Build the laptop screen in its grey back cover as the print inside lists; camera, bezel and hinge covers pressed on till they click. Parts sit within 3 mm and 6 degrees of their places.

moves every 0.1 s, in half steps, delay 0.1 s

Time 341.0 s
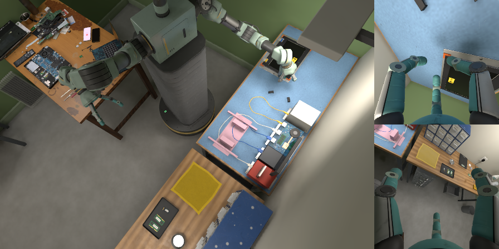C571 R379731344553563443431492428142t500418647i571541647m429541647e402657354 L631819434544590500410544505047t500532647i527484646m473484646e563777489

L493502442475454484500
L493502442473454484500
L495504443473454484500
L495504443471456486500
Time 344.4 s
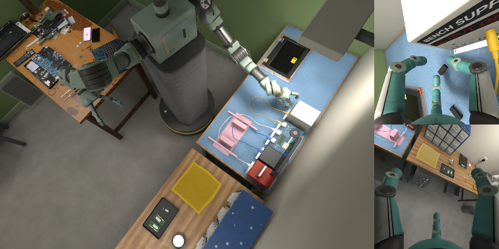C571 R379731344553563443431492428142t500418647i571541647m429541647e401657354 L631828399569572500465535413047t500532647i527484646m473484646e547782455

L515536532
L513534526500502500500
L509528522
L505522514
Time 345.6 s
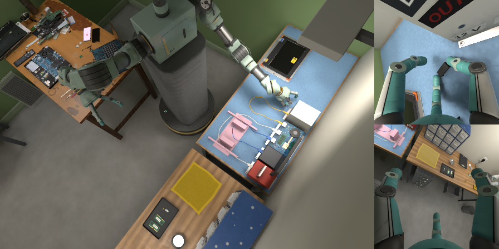C571 R379731344553563443431492428142t500418647i571541647m429541647e401657354 L634838404570572500463535414044t500530647i526485646m474485646e548782458

Lt500495500i496502500m503502500
Lt500496500i497502500m503502500
Lm503502500
Lt500498499i498502499m502502499
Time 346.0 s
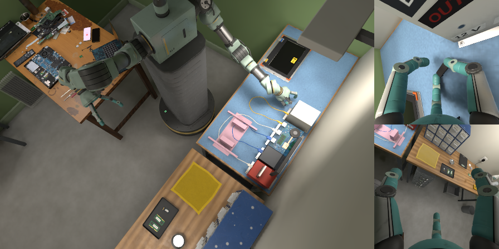C571 R379731344553563443431492428142t500418647i571541647m429541647e401657354 L634838404569572500463535414035t500525647i521487646m477486647e548782458

Lt500495497i494504497m506505497
Lt500491496i490506495m510507495
hold
Li495503498m509508496
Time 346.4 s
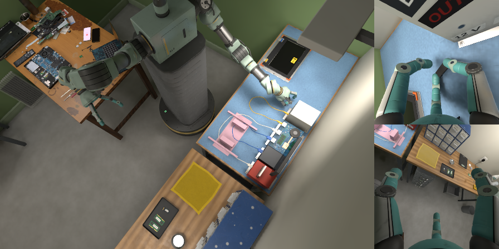C571 R379731344553563443431492428142t500418647i571541647m429541647e401657354 L634838404569572500463535414027t500523646i514492643m479485645e548782458

Lm507509497
hold
Lm506510497
hold
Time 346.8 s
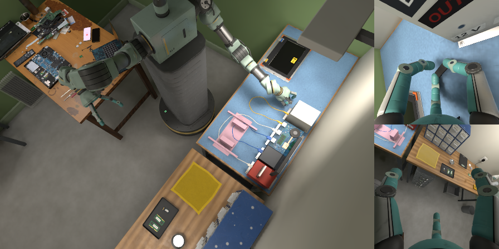C571 R379731344553563443431492428142t500418647i571541647m429541647e401657354 L634838404569572500463535414025t500523646i511494642m480485646e548782458

hold
L500494503
L500490503
L500482503e507494505
L498474504m506511496
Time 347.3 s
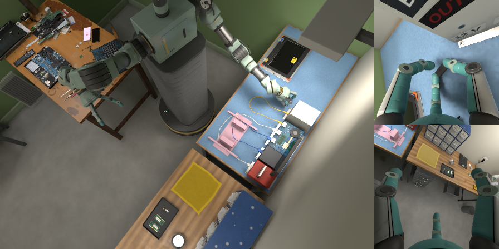C571 R379731344553563443431492428142t500418647i571541647m429541647e401657354 L634837404569572500463535414025t500523646i511494642m480485646e548782458

L498464504
L498456504
L500454503
L500456503
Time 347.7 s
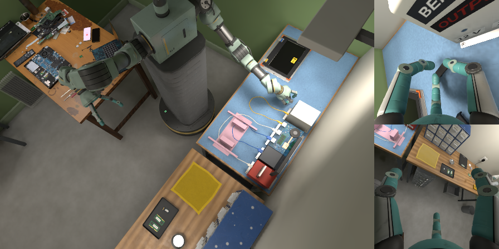C571 R379731344553563443431492428142t500418647i571541647m429541647e401657354 L634833404569572499463535414025t500523646i511494642m479486646e549782460

L500466503
L500474503
hold
hold
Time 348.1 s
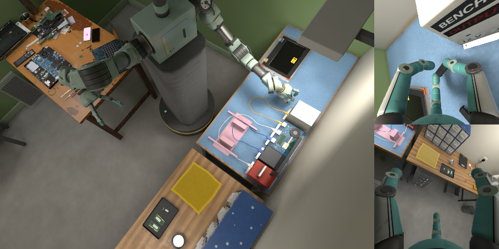C571 R379731344553563443431492428142t500418647i571541647m429541647e401657354 L634828404569572500463535414025t500523646i511494642m479486646e549783460

hold
hold
L496484514500502500500
L491474529500506500500
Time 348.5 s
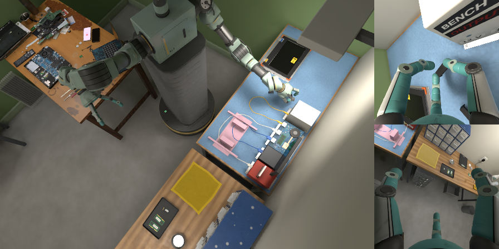C571 R379731344553563443431492428142t500418647i571541647m429541647e401657354 L634827404569572500463535414025t500523646i511494642m479486646e549783460

L482466558500512500500
L474466588501518501500e490542603
L464468615500522503500e486546638
L458472636501526501500m506512496
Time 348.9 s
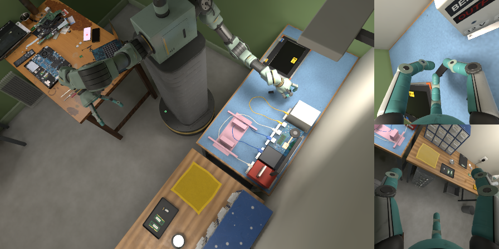C571 R379731344553563443431492428142t500418647i571541647m429541647e401657354 L631823412569572496458535416025t500523646i511494642m479486646e548787468

L453480646500530503500
L452484650501532501500e479514687
L452488650499532501500e482496696
L452492650499532501500e480474700
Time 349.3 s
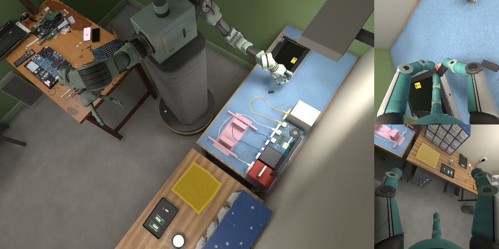C571 R379731344553563443431492428142t500418647i571541647m429541647e401657354 L624820433567573486446534423025t500524646i511494642m478487646e545793494

L452498650499532501500e477456700
L452500650500532503500
L452504650500532503500
L453508649500532503500
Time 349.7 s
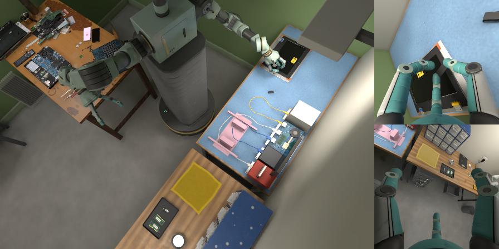C571 R379731344553563443431492428142t500418647i571541647m429541647e402657354 L617820455563573474434533433025t500524646i511494642m478487646e541788524

L452514647501532501500
L454520643501532501500
L457526632500528500500
L464532615500524500500
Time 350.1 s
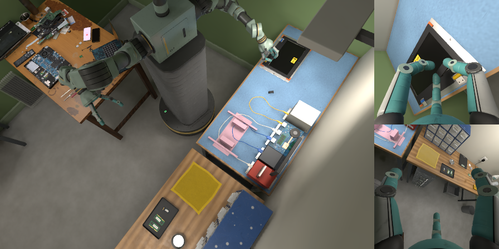C571 R379731344553563443431492428142t500418647i571541647m429541647e402657354 L610823477557574465423533445025t500524646i511494642m478487646e534775550

L472534589500518500500
L481534563500512500500
L488530538500508500500
L492522521
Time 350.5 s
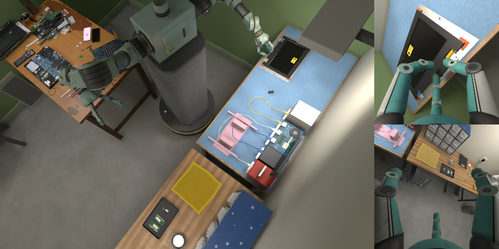C571 R379731344553563443431492428142t500418647i571541647m429541647e402657354 L606828490553574459418533453025t500524646i511494642m478487646e528764562

L495514510
hold
hold
hold
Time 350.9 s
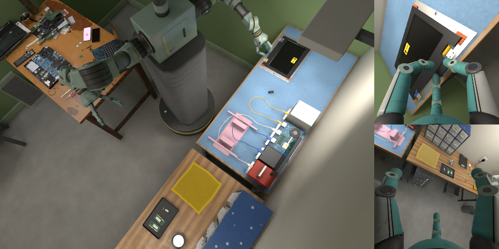C571 R379731344553563443431492428142t500418647i571541647m429541647e402657354 L605831492553574458418533454025t500524646i511494642m478487646e527763563

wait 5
L499496499
hold
hold
L497498500
hold
hold
L499498496
L499498487e510502494
L500498479e513508488
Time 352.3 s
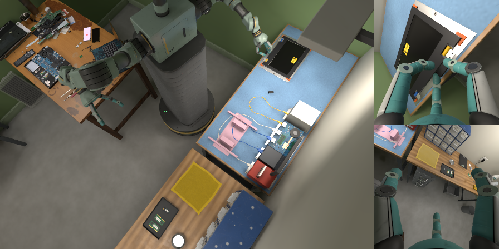C571 R379731344553563443431492428142t500418647i571541647m429541647e402657354 L605831491553574458418533454025t500524646i511494642m478487646e527764563

L500498470e515514484
L501502462500502500500e514522477
L501504459
L502504460
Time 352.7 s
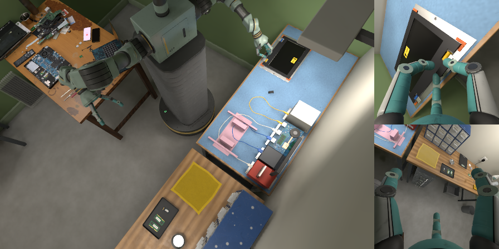C571 R379731344553563443431492428142t500418647i571541647m429541647e402657354 L605831486553574458417533454025t500524646i511494642m478487646e529766560

L502506466503502500500t500493498m508510495
L500506476
L498508483
L499508490500500500500
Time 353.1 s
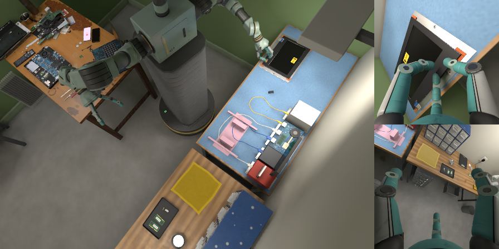C571 R379731344553563443431492428142t500418647i571541647m429541647e402657354 L606832481552575459417533455025t500525647i511494642m479487645e531769557

L499508496
L499508499
L499506501
L499506501
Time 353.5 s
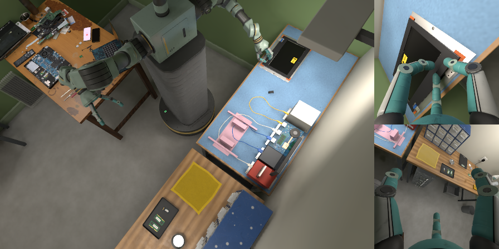C571 R379731344553563443431492428142t500418647i571541647m429541647e402657354 L606834480552575459417533455025t500525647i511494642m479487645e531771556

L499504501t500491497m506510496
L499504501
hold
hold
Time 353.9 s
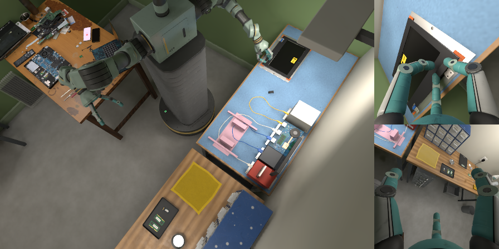C571 R379731344553563443431492428142t500418647i571541647m429541647e402657354 L606835480552575459417533455025t500525647i511494642m480487645e530771556

Lm504511497
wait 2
L500500503
L500498503t500493497m504506498
Lt500498499m501503499
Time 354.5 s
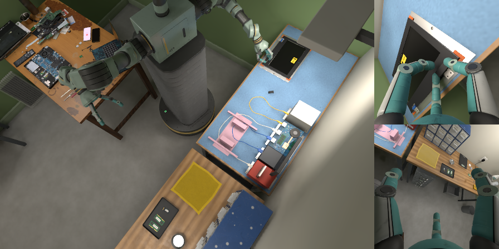C571 R379731344553563443431492428142t500418647i571541647m429541647e402657353 L606835480552575459417533455025t500525647i511494642m480487645e530771555

Lt500501500i501500500m499500500
Lt500502500i502499500m499500500
L499496501t500503500i503498500m498499500
L499496501
